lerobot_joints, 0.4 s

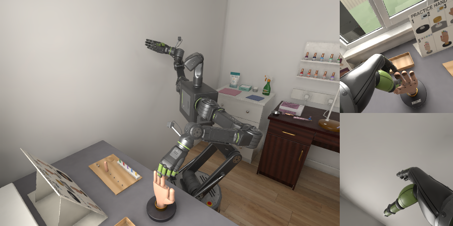R joints 28 112 51 137 -114 81 -19, 271 -280 673, 88 39 27, 37 -92 13, 96, tips 15 -12 123, 21 106 124, 4 106 125, -13 107 122, -28 104 102. L joints 104 106 -89 109 -108 65 -130, 392 555 222, 23 -16 -96, -77 -63 -8, 4, tips 15 -34 124, 17 -62 125, 7 -45 63, -10 -43 56, -22 -42 51. Torso joints 358. Base. Camera 536 1161 789, -25 -87 -42, -96 27 1
{"right_j1.pos": 28.4, "right_j2.pos": 111.8, "right_j3.pos": 51.0, "right_j4.pos": 137.1, "right_j5.pos": -114.0, "right_j6.pos": 80.9, "right_j7.pos": -18.6, "right_grip.pos": 100, "right_thumb_x.pos": 15.0, "right_thumb_y.pos": -12.0, "right_thumb_z.pos": 123.1, "right_index_x.pos": 21.1, "right_index_y.pos": 105.7, "right_index_z.pos": 124.2, "right_middle_x.pos": 3.9, "right_middle_y.pos": 106.3, "right_middle_z.pos": 125.3, "right_ring_x.pos": -12.5, "right_ring_y.pos": 106.7, "right_ring_z.pos": 121.6, "right_little_x.pos": -28.1, "right_little_y.pos": 104.4, "right_little_z.pos": 102.2, "left_j1.pos": 103.5, "left_j2.pos": 105.7, "left_j3.pos": -88.7, "left_j4.pos": 109.3, "left_j5.pos": -107.9, "left_j6.pos": 64.7, "left_j7.pos": -130.2, "left_grip.pos": 5, "left_thumb_x.pos": 14.6, "left_thumb_y.pos": -33.9, "left_thumb_z.pos": 123.7, "left_index_x.pos": 16.7, "left_index_y.pos": -61.5, "left_index_z.pos": 124.7, "left_middle_x.pos": 6.5, "left_middle_y.pos": -45.1, "left_middle_z.pos": 63.1, "left_ring_x.pos": -9.7, "left_ring_y.pos": -42.7, "left_ring_z.pos": 56.1, "left_little_x.pos": -22.0, "left_little_y.pos": -42.2, "left_little_z.pos": 51.0, "t1.pos": 357.8, "forward.pos": 0.0, "left.pos": 0.0, "turn_left.pos": 0.0}

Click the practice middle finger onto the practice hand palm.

{"right_j1.pos": 28.3, "right_j2.pos": 111.8, "right_j3.pos": 51.0, "right_j4.pos": 137.0, "right_j5.pos": -114.0, "right_j6.pos": 80.8, "right_j7.pos": -18.6, "right_grip.pos": 100, "right_thumb_x.pos": 14.9, "right_thumb_y.pos": -12.0, "right_thumb_z.pos": 123.1, "right_index_x.pos": 21.1, "right_index_y.pos": 105.6, "right_index_z.pos": 124.3, "right_middle_x.pos": 3.9, "right_middle_y.pos": 106.3, "right_middle_z.pos": 125.3, "right_ring_x.pos": -12.6, "right_ring_y.pos": 106.7, "right_ring_z.pos": 121.6, "right_little_x.pos": -28.2, "right_little_y.pos": 104.3, "right_little_z.pos": 102.2, "left_j1.pos": 103.4, "left_j2.pos": 105.5, "left_j3.pos": -88.6, "left_j4.pos": 109.2, "left_j5.pos": -107.9, "left_j6.pos": 64.6, "left_j7.pos": -130.1, "left_grip.pos": 0, "left_thumb_x.pos": 18.6, "left_thumb_y.pos": -47.9, "left_thumb_z.pos": 119.8, "left_index_x.pos": 18.4, "left_index_y.pos": -46.9, "left_index_z.pos": 119.6, "left_middle_x.pos": 6.5, "left_middle_y.pos": -44.4, "left_middle_z.pos": 63.8, "left_ring_x.pos": -9.8, "left_ring_y.pos": -42.5, "left_ring_z.pos": 56.3, "left_little_x.pos": -21.4, "left_little_y.pos": -41.4, "left_little_z.pos": 51.4, "t1.pos": 357.6, "forward.pos": 0.0, "left.pos": 0.1, "turn_left.pos": 0.0}
